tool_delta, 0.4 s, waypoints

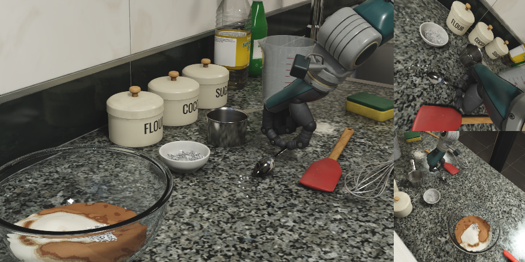R 163 369 813, 9 99 -9, -71 12 70, 0, tips 17 36 106, 19 53 107, 6 45 65, -10 42 58, -22 41 53. Camera 391, 1 38 92, 100 -2 0

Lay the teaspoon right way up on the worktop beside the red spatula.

R500496469t501504499i501498500m500500500r500500500l500500500
